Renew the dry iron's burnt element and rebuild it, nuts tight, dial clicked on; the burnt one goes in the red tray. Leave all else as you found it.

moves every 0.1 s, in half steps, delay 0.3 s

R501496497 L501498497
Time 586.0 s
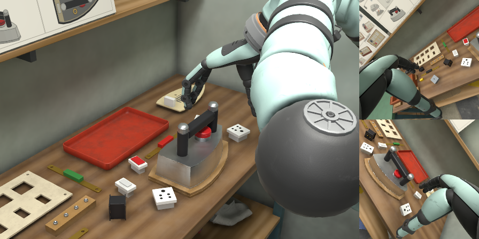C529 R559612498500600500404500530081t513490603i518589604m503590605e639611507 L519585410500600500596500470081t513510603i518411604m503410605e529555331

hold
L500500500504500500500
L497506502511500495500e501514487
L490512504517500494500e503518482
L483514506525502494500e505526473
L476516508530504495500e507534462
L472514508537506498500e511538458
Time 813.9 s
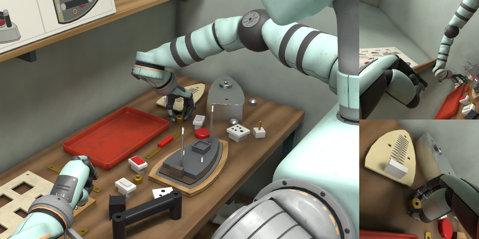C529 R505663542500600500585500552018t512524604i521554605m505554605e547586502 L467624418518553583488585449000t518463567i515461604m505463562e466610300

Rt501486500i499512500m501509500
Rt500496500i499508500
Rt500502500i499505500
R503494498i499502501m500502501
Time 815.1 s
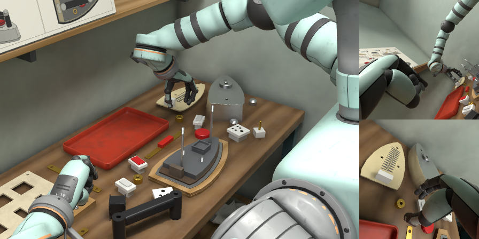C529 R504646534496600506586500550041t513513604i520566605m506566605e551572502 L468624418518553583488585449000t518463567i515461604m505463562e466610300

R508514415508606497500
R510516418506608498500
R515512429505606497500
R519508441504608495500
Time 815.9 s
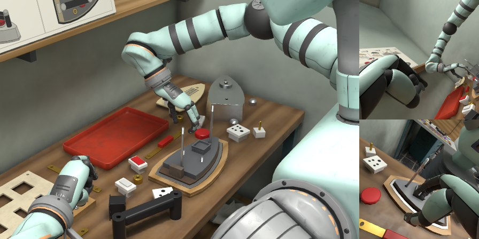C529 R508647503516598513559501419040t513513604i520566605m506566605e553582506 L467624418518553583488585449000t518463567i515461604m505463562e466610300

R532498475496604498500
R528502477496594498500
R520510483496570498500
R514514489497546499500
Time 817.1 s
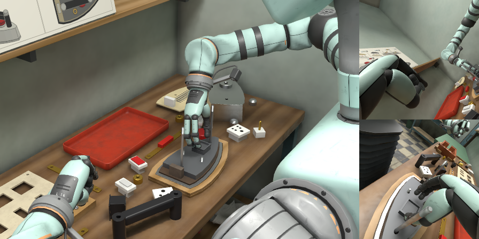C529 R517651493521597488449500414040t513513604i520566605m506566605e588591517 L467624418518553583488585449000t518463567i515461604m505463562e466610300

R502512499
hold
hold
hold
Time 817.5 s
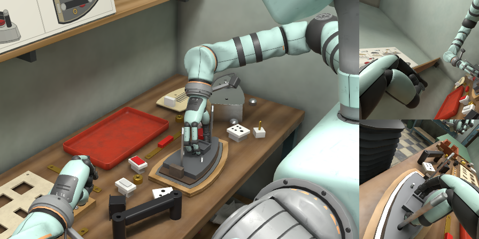C529 R517655493520597488450499414039t513514604i520566605m506565604e587593517 L467624418518553583488585449000t518463567i515461604m505463562e466610300

R504506502t500505501i500494500m499496502
Rt500510501i500489500m499491502
Rt500511501i500488500m499490502
Rt500499500i500494500m499489501
Rt500509498i499496499m500499500
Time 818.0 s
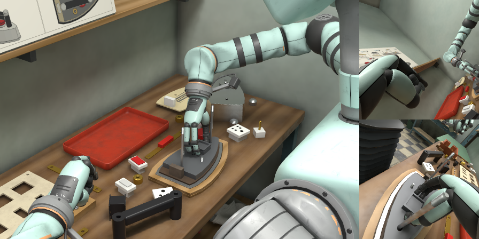C529 R517655493520597487450499414036t513515604i520564606m506564604e587593517 L467624418518553583488585449000t518463567i515461604m505463562e466610300

Rt502524492i498489496m499497498
Rt504537485i498483494m499491496
Rt504539483i498481493m499487495
R503504501i497478493m499486496
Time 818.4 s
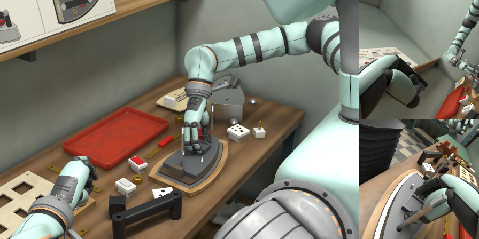C529 R517655493520597487450499414030t513516605i520558606m506558605e587593517 L467624418518553583488585449000t518463567i515461604m505463562e466610300

R502502499t503536484i497478492
R502500499
hold
R503498501499500503500
R504494500495500508500
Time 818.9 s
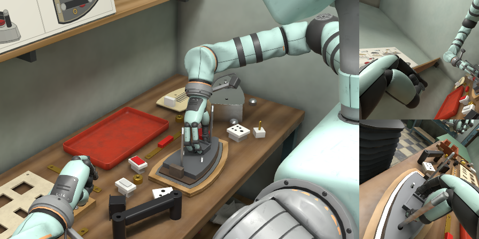C529 R517655494520597488449500414027t513519605i521559605m505559604e587593517 L467624418518553583488585449000t518463567i515461604m505463562e466610300

R504490500493500511500
R503486498493500511500
R502478496494498509500
R502468496
R503462498
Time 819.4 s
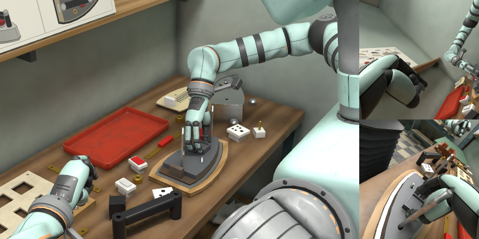C529 R517655494515598484449494414027t513520604i521560606m505559605e591594517 L467624419518553583488585449000t518463567i515461604m505463562e466610300

R502454499498500501500
R501460497
R501478497
hold
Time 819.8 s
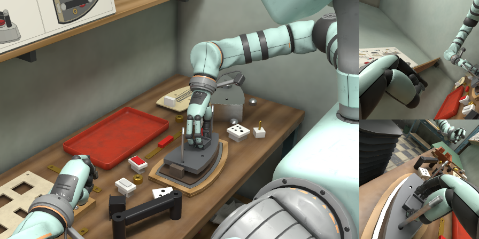C529 R518650494512598483450491414027t513520604i521560606m505559605e592591517 L467624419518553583488585449000t518463567i515461604m505463562e466610300

hold
R503478498503502505500
R506460498509504506500i496477492m500485493
R506444498505504504500
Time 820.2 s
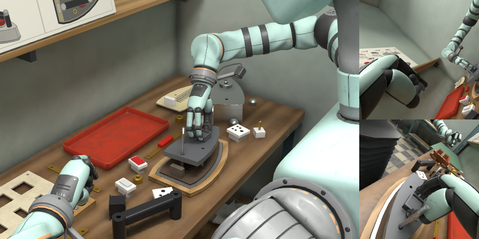C529 R517647494512598482450491414027t513520604i521560606m505559605e592591517 L467624419518553583488585449000t518463567i515461604m505463562e466610300

R503434498501502502500
R502428499
R502426499
R502432499
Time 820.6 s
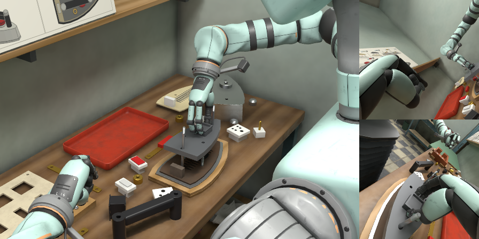C529 R518639494510599486448493415027t512520604i518560606m505559605e596586517 L467624419518553583488585449000t518463567i515461604m505463562e466610300

R501442497
R502462496
hold
R502492499
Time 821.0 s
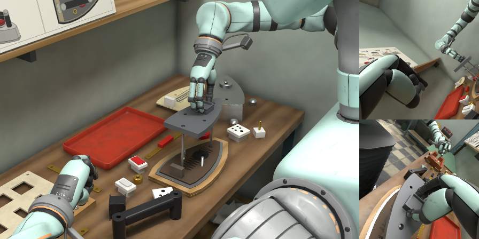C529 R518626494509599487448493415027t512520604i518560606m505559605e596581516 L467624419518553583488585449000t518463567i515461604m505463562e466610300

hold
hold
R504488500499496503500t503535485
R508484505499490503500
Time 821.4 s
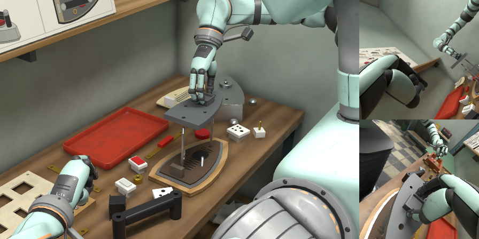C529 R518623494510599486448493415027t512520604i518560606m505559605e596581516 L467624419518553583488585449000t518463567i515461604m505463562e466610300

R510482508498484501500
R514486510498478501500
R516488514500470500500
R518488517500464500500
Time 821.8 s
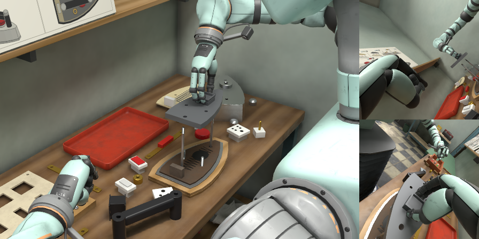C529 R519622495510599487452493412027t512520604i518560606m505559605e596580516 L467624419518553583488585449000t518463567i515461604m505463562e466610300

R520488520498462501500
R523488521498460501500
R524490520500458500500
R522490519500458500500
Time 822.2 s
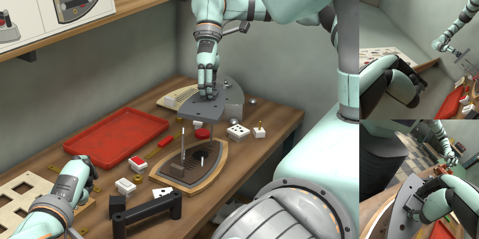C529 R522621499512599489474493404027t511520604i518560606m505560605e592580516 L467624419518553583488585449000t518463567i515461604m505463562e466610300

R522490519500458500500
R523490521499458498500
R523492521499458498500
R522492519500460500500
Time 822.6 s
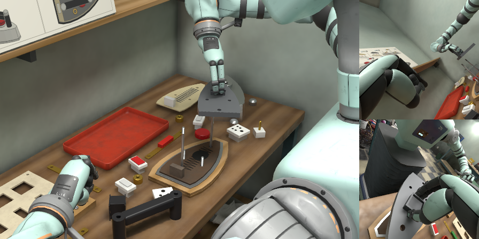C529 R527621504514599494505493400027t511520604i518560606m505560605e587578516 L467624419518553583488585449000t518463567i515461604m505463562e466610300

R523492518500460500500
R524492520500458500500
R524490520500458500500
R524490520501458497500
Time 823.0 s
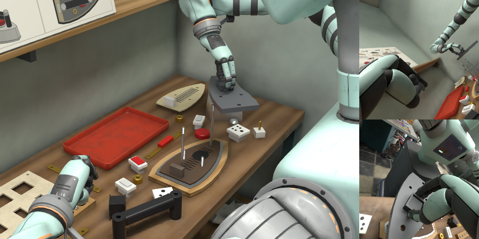C529 R532621510515599498535493407027t511520604i518560606m505560605e584574515 L467624419518553583488585449000t518463567i515461604m505463562e466610300

R523492518501458497500e482464486
R522494519499458498500t506534485i500477492m499483492e482460483
R523492521499458498500e489466486
R524490520502458499500e493470488
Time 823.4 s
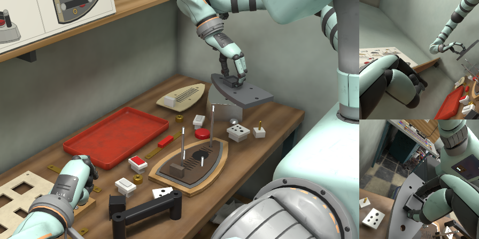C529 R537621515515599503563493422027t510520604i518560606m505560605e582567513 L467624419518553583488585449000t518463567i515461604m505463562e466610300

R526492519502458499500e498474489
R527494521499458498500e498476489
R524490523499458498500
R523492521502458499500t507535485
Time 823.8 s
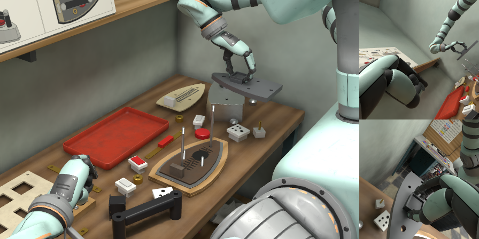C529 R541621520513599508584493446027t511520604i522559606m505560605e583561510 L467624419518553583488585449000t518463567i515461604m505463562e466610300

R524490520502458499500
R524490520501458497500
R524490520501460497500
R523492521502460499500e524500501
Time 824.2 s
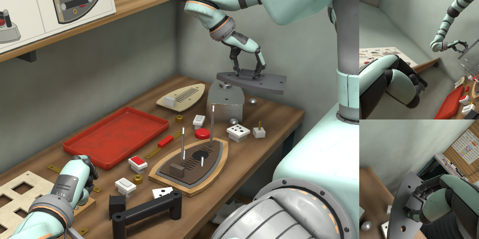C529 R546621526510599512596493474027t511520604i522559606m505560605e587557509 L467624419518553583488585449000t518463567i515461604m505463562e466610300

R523494521502460499500e530504502
R524496520501460497500e531500500
R524500520501458497500t507535485e532500499
R523504521502458499500e535504499
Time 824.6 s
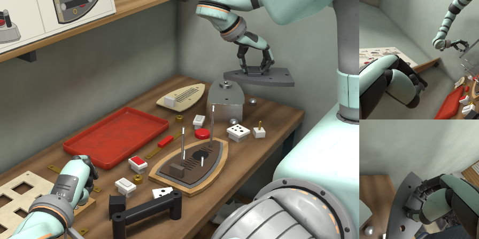C529 R551621531506599514600493505027t511520604i522559606m505560605e594556509 L467624419518553583488585449000t518463567i515461604m505463562e466610300

R523510521502460499500e536510501
R524516520502460499500e539518502
R524528520500460500500
R524540520500460500500
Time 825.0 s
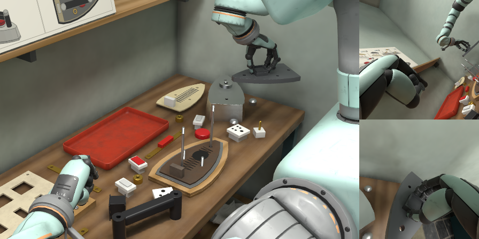C529 R556624537502599516593493536027t513520604i522559606m505559605e603558509 L467624419518553583488585449000t518463567i515461604m505463562e466610300

R521554518502464499500e532536506
R518568514502468499500
R515576512502476499500
R510576505503484501500i495477491
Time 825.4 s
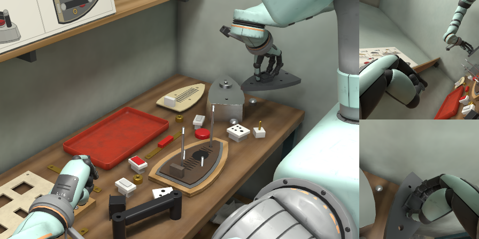C529 R561633542497599515578493563027t513520604i522559606m505559605e612565510 L468624419518553583488585448000t518463567i515461604m505463562e466610300

R506564501503492501500
R503550498
R502534496
R501522494
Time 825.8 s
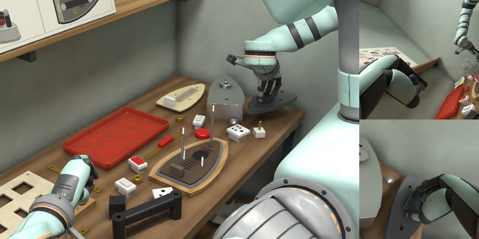C529 R563652545495599515566492574027t513520604i521559606m505559605e611570512 L467624419518553583488585448000t518463567i515461604m505463562e466610300

R502506496
hold
hold
hold
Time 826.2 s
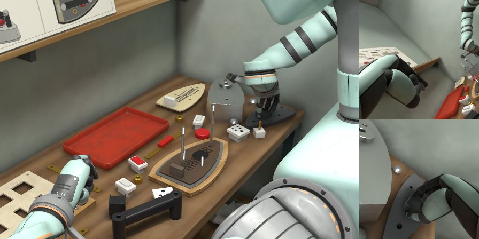C529 R563659545495599515566492575027t515520604i520559606m504558604e608572513 L468624419518553583488585449000t518463567i515461604m505463562e466610300

R501502497t501519495i499488497m500492497
Rt501500500i500500501m500499500
R502500499t500499500i500501500m500501500
R502498499t500498500i500501500m500501500
Rt500498500i500501499m500501500
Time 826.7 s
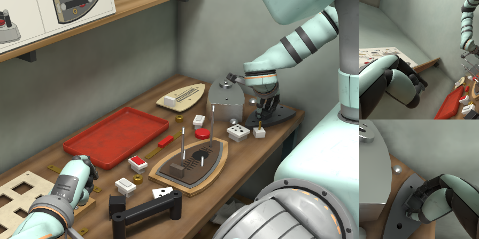C529 R563659545494599515566492575027t515520604i520560606m504559605e608572513 L468624418518553583488585449000t518463567i515461604m505463562e466610300

R502496499500500500500t500497500i500502500m500502500
R503494498t500490500i500507499m500509500
R503488498t499490500i500507499m500510500
R502478499t498494500i500505499m501506500
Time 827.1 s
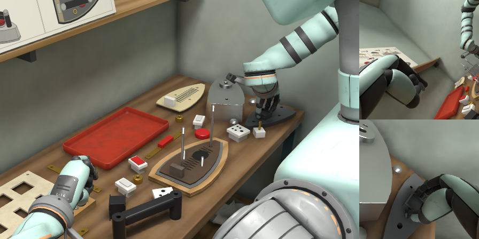C529 R563659545495599515566492575032t515518604i520563606m505561605e608572513 L467624419518553583488585449000t518463567i515461604m505463562e466610300

R501464497t498499500i500501500m501500500
R498434494499504498500t499501500
R496406490499510498500
R489394479498524497500t500501500
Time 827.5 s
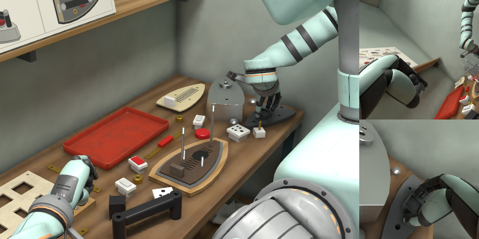C529 R563656545495599515566492575048t514509604i520569605m505570605e610571512 L467624419518553583488585449000t518463567i515461604m505463562e466610300

R479394466495542496500e462458496
R462410448490566495500
R449432430485586495500
R443460420483598496500
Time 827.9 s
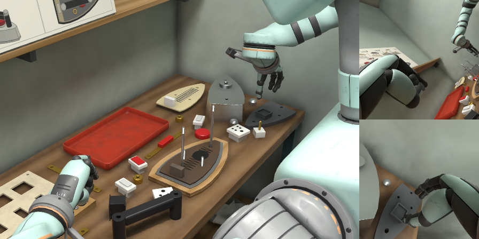C529 R561637541498599514575492565045t513510604i520568605m506568605e611564510 L468624419518553583488585449000t518463567i515461604m505463562e466610300

R442482416483604499500
R446494414481606503500
R448496414481606507500
R449496416483606511500
